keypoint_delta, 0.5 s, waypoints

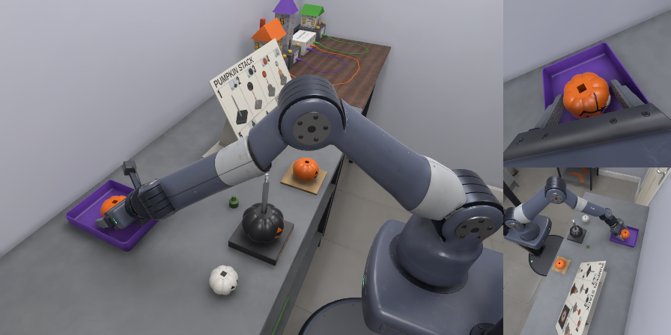R -311 604 565, -65 63 42, 55 1 84, 87. Base. Camera 630, 2 63 78, 100 -3 0

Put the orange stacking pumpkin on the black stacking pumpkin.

R509437494493495509529519502 B500500500
